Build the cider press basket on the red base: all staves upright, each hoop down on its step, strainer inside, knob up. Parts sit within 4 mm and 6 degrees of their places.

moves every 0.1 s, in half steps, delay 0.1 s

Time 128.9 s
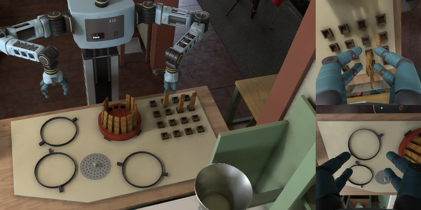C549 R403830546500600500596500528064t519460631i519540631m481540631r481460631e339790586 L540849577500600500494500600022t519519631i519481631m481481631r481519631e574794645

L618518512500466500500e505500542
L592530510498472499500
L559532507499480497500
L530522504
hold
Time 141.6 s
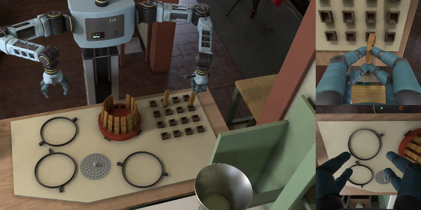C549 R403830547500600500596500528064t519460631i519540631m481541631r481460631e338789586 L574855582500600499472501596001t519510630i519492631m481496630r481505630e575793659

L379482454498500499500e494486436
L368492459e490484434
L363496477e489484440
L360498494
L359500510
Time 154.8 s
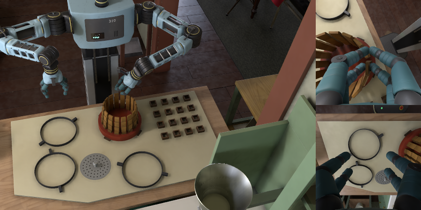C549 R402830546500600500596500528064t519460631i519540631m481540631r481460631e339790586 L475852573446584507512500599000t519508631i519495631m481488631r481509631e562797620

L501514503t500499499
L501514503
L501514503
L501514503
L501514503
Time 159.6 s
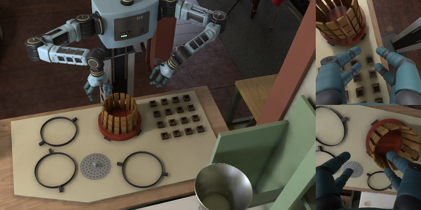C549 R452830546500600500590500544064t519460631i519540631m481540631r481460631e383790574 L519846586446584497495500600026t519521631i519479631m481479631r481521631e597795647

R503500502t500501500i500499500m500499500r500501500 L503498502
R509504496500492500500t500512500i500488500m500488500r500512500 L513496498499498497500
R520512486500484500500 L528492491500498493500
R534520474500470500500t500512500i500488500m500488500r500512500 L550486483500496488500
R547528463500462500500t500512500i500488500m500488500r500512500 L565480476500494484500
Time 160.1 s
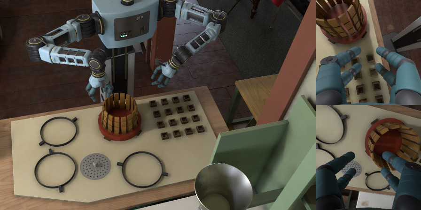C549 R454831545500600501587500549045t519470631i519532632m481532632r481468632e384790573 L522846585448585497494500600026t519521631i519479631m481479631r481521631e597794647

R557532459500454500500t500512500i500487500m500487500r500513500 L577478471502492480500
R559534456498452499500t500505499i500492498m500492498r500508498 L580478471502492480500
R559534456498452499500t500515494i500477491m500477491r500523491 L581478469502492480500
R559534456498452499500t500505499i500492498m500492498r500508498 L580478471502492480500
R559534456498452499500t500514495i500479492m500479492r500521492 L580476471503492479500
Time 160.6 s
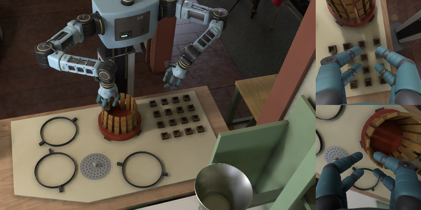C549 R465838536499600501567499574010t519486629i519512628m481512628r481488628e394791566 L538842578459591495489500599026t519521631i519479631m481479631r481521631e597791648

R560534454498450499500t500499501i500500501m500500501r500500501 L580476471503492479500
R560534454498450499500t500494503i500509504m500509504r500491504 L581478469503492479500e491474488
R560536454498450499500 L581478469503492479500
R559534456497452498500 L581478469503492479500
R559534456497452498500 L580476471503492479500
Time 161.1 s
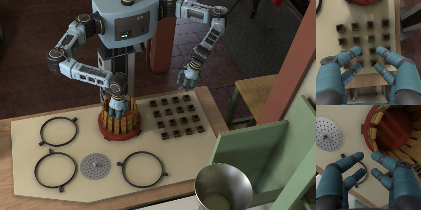C549 R478845526499600501538499592014t519484631i519514630m481515630r481485630e407793560 L555837571473596496483499599026t519521631i519479631m481479631r481521631e596786647

R559534456497452498500 L580476471503492479500
R559534456498450499500 L578478470503492479500
R557536455498450499500 L579478468503492479500
R560536454498450499500 L579478468503492479500
R558534453498452499500 L581478469503492479500
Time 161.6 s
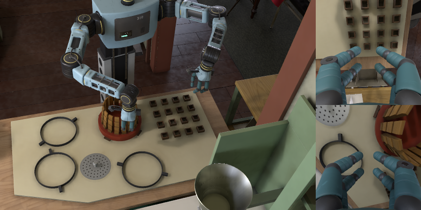C549 R490853516500600501504499600017t519483631i519517631m481517631r481483631e423796556 L572833565487599498477499597026t519521631i519479631m481479631r481521631e593783642

R556532456498454499500 L577478471505494480500
R547528463497460498500 L565480476503494483500
R538522471496468500500 L551484481502496485500
R522514483496480500500 L529490489
L514494496
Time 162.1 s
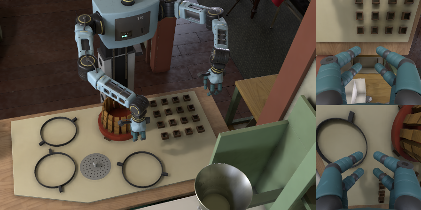C549 R500859508500600501475499597017t519483631i519517631m481517631r481483631e440799557 L586829559498600500473500596026t519521631i519479631m481479631r481521631e589781636

R502500501498496499500
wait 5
L496500502
hold
hold
R496504502 L496504502
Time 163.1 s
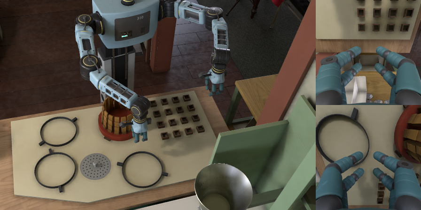C549 R501860507500600500473500596017t519483631i519517631m481517631r481483631e443799558 L588829558500600500473500596026t519521631i519479631m481479631r481521631e588780635

R496516502e509514501 L496516502e494514494
R498534503e509532501 L498534503e494532494
R498550503e511552502 L499550502e494552494
R499562502e510562503 L499562502e497562494
R499564502e510562503 L499564502e497562494
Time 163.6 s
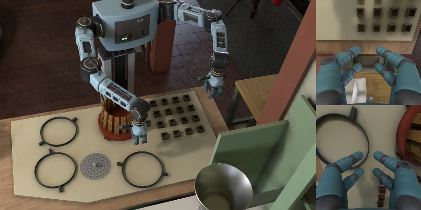C549 R501866507500600500473500596017t519483631i519517631m481517631r481483631e443803558 L587835558500600500473500596026t519521631i519479631m481479631r481521631e588784635

R498562503e508560502 L498562503e499562495
R498554503e508556502 L498554503e496556495
R498544503e506552501 L498544503e494552494
Re506538501 L498526503e494538494
R498512503
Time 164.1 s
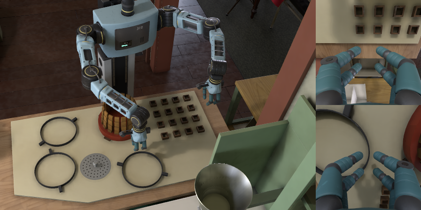C549 R501878507500600500473500596017t519483631i519517631m481517631r481483631e443815558 L587847558500600500473500596026t519521631i519479631m481479631r481521631e588796635

hold
hold
R492500502500494500500
R488500497500486500500
R479498492500476500500 L499500502500498500500
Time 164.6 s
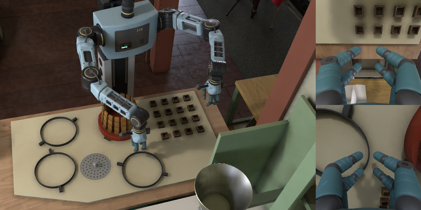C549 R501878507500600500471500596017t519483631i519517631m481517631r481483631e443817558 L587847558500600500473500596026t519521631i519479631m481479631r481521631e588798635

R473498491500468500500
R469498489500462500500 L498498503
R468498488500460500500
R471498490500466500500
R478500494500472500500
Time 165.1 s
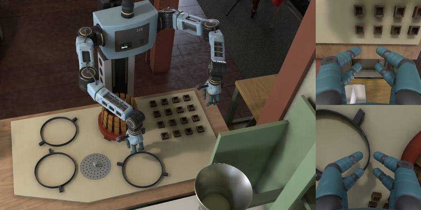C549 R495878504500600500449500586017t519483631i519517631m481517631r481483631e439817557 L587847558500600500472500596026t519521631i519479631m481479631r481521631e588798635

R486500496
hold
hold
R498498503
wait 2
R495516501500494500500
R492532498500488500500
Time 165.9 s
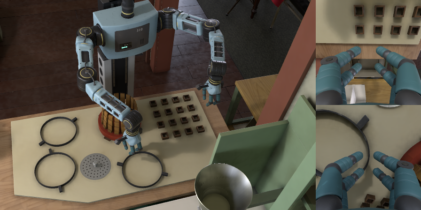C549 R493878503500600500441500581017t519483631i519517631m481517631r481483631e438817557 L587847558500600500472500596026t519521631i519479631m481479631r481521631e588798635

R489548496500484500500
R488550493500482500500t500506500i500495500m500495500r500505500 L498500503
R490550497
R494546499t500506500i500495500m500495500r500505500
R496536502t500506500i500495500m500495500r500505500
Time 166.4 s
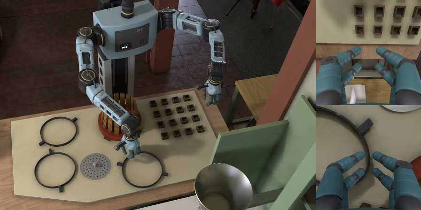C549 R492887502500600501434500575011t519487631i519514631m481514631r481486631e439821557 L587848558500600500472500596026t519521631i519479631m481479631r481521631e588799635

R498524503t500506500i500495500m500495500r500505500
Rt500506500i500495500m500495500r500505500
Rt500502500i500495500m500495500r500505500
Rt500506497i500492497m500492497r500508497
Rt500518490i500475485m500475485r500524486
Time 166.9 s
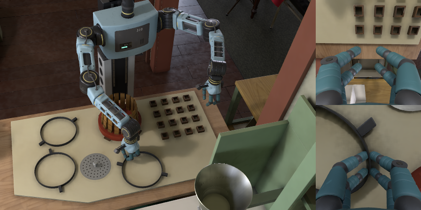C549 R491892502500600500433500574000t519493632i519509632m481509632r481492631e440823558 L587847559500600500472500596026t519521631i519479631m481479631r481521631e588798636

Rt500528481i500462470m500463470r500537470
Rt500530478i500459464m500460465r500540465
Rt500529479i500460465m500461466r500539466
Rr500538467
Rt500528480
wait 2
R498486503495500497500
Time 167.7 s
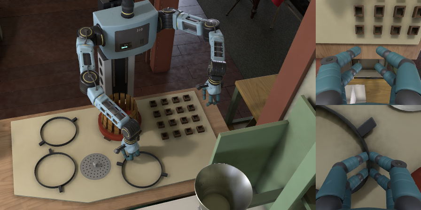C549 R491892502500600500433500575000t518495630i519507631m481507630r481494630e440824558 L587848558500600500472500596026t519521631i519479631m481479631r481521631e588799636

R498470503492500493500
R498452503485500486500
R497440505481500482500
R494428506476500477500
R493418508471498474500
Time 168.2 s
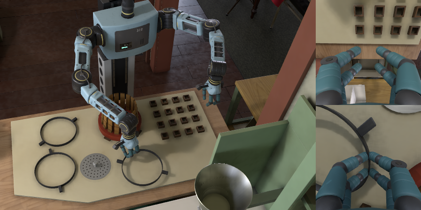C549 R491885502507599492434511574000t518495630i519507630m481506630r481494630e431821557 L587848558500600500472500596026t519521631i519479631m481479631r481521631e588799636

R495414509471498471500
R498414511471496471500
R514418524480492479500
R534428541488486488500
R556450563496480495500
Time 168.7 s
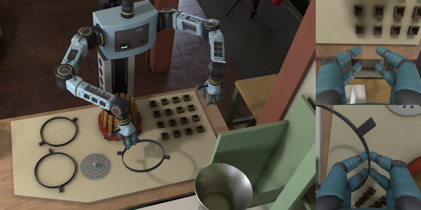C549 R492868503524593474436536568000t518495630i519507630m481506630r481494630e413815558 L587847558500600500472500596026t519521631i519479631m481479631r481521631e588799635

R573472578499478497500
R581490587499478497500
R582496593500478500500
R579498595500478500500e546496492
R576498596500478500500e547496495
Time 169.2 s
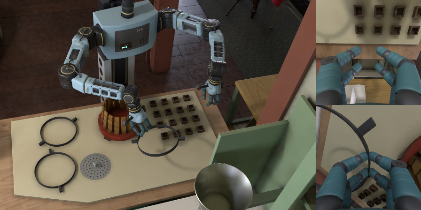C549 R507863519529593477427537557000t518495630i519507630m481506630r481494630e417814557 L587848558500600500472500596026t519521631i519479631m481479631r481521631e588799635

R574498599501478498500e547496495
R570500602501478498500e550498497
R566498604501476498500e545498499
R563498607499476497500
R560500607499476497500
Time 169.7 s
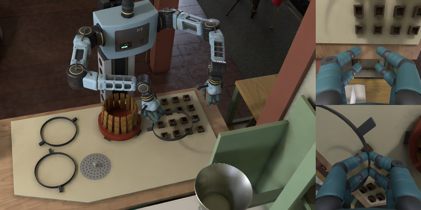C549 R522863539532593482419537545000t518495630i519507630m481506630r481494630e427813556 L587848558500600500472500596026t519521631i519479631m481479631r481521631e588798635

R557506603500478500500
R548530584503480506500
R535556558506484513500
R521574531508488521500
R511580513512494528500
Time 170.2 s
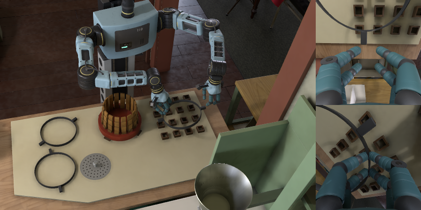C549 R533869557530595488411532533000t518495630i519507630m481506630r481494630e439814557 L587848559500600500472500596026t519521631i519479631m481479631r481521631e588799635

R502572504511498529500
R499564502510500527500
R499550502507500523500 L498498503
R499542502506500517500
R500532500505500515500
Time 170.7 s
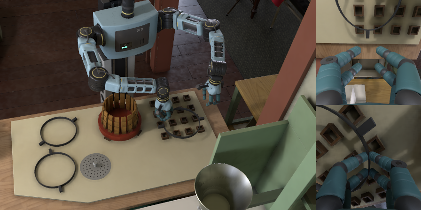C549 R534883558511599496407512534000t518495630i519506630m481506630r481494630e450819560 L587848558500600500472500596026t519521631i519479631m481479631r481521631e588799635

R500524500503500511500
hold
hold
hold
hold
R497500501
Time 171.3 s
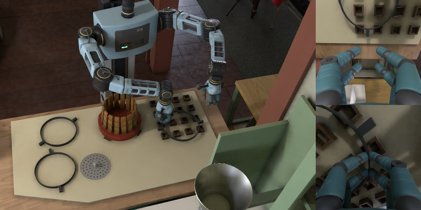C549 R534887558505600498406505534000t518495630i519507630m481506630r481494630e455821562 L588848559500600500472500596026t519521631i519479631m481479631r481521631e588799636

hold
R497502501
hold
R496500500
hold
hold
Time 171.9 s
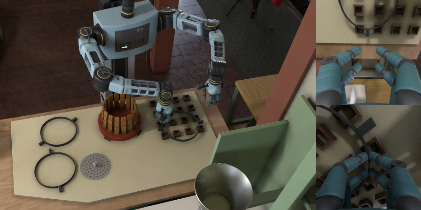C549 R534888557505600498406505534000t518495630i519506630m481506630r481494630e455821562 L588848559500600500472500596026t519521631i519479631m481479631r481521631e588799636

hold
Rt501522487i500468477m500469478r500532477
Rt500508496i500488494m500488494r500512494
Rt500499500i500501500m500501500r500499500
Rt500497500i500503500m500503500r500497500
Rt500495500i500505500m500505500r500495500
Rt500486500i500514500m500514500r500486500
Rt500486500m500514500r500486500
R499498502t500491500i500509500m500509500r500491500
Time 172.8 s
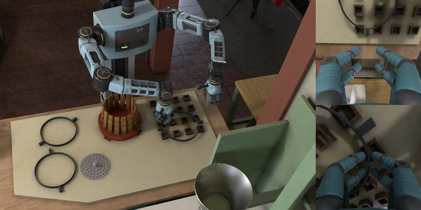C549 R534888557505600498406505534013t518485631i519514630m481515631r481485631e455821562 L588848558500600500472500596026t519521631i519479631m481479631r481521631e588799635

Ri500508501m500503500
hold
R496496502i500506501 L496500502
R497480501500498500500i500505501 L497518501
R497464501500494500500i500504501 L497534501
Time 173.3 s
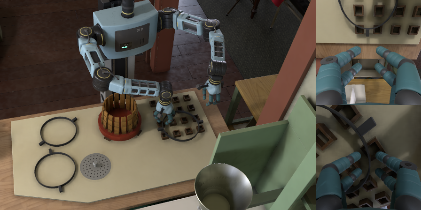C549 R534887557505600498406505534027t518479631i519522631m481521631r481479631e455821562 L587848559500600500472500596026t519521631i519479631m481479631r481521631e588799636

R497460498500482500500i500500501 L499538502
R497468498500468500500i500498500 L498530503
R496476495502458501500i500497500 L498522503
R494482494502452501500 L496518502
R492484493502450501500 L497516501
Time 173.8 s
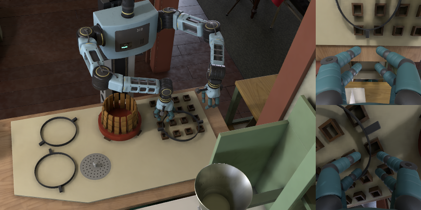C549 R533881557505600499401505516027t518479631i519522631m481521631r481479631e454818561 L587854559500600500472500596026t519521631i519479631m481479631r481521631e589801636

R492486490499450502500 L497516501
R492488490499452502500 L499514502
R492490490499452502500 L498514503
R491492488500452500500 L498514503
R489492487500450500500 L496516502
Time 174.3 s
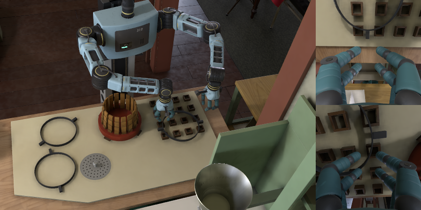C549 R532879555503600501402504481026t518479631i519521631m481521631r481479631e454817561 L588858559500600500472500596026t519521631i519479631m481479631r481521631e589803636

R489492487500450500500 L497516501
R489494487499450502500 L497516501
R490494485499452502500 L498516503
R489494487499452502500 L498516503
R489494487500452500500 L498514503
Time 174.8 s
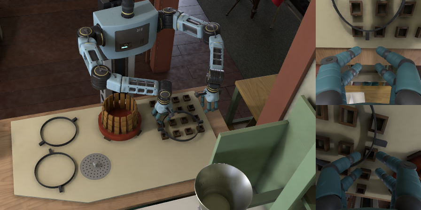C549 R531878552502600502414503448026t518479631i519521631m481521631r481479631e453817561 L587861559500600500472500596026t519521631i519479631m481479631r481521631e589804636

R489494487498452499500 L497514501
R489494487498452499500 L497514501
R489494487497450501500 L497516501
R489494487499450502500 L496516502
R491496488499450502500 L496516502
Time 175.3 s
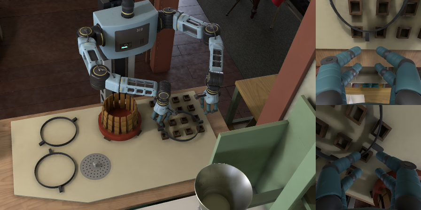C549 R529877548502600502437502422026t518479631i519521631m481521631r481479631e452816560 L588865558500600500472500596026t519521631i519479631m481479631r481521631e589806636

R491496488499452502500 L498516503
R489494487500452500500 L499516502
R489494487500452500500 L497514501
R489494487498452499500 L497514501502500501500
R489494487497452501500 L496516502
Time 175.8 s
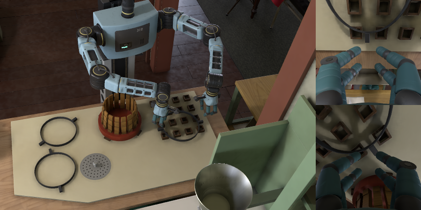C549 R527876546500600502468502405026t518479631i519521631m481521631r481479631e452816560 L588868558500600500472500596026t519521631i519479631m481479631r481521631e589807636

R489494487497450501500 L498516503
R489494487499450502500 L498516503
R489494487500450500500 L498514503
R489494487498452499500 L498514503
R489496487498454499500 L499514502
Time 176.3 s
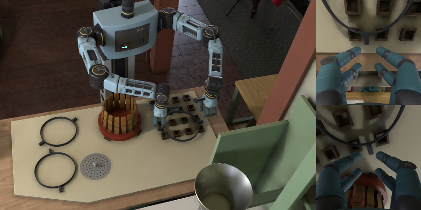C549 R526875542500600501503501400026t518479631i519521631m481521631r481479631e451815560 L587872559499600501472499596026t519521631i519479631m481479631r481521631e589809635

R490496489498460499500 L497514501
R492496493500468500500 L497510501
R496496495500480500500
hold
L498500503
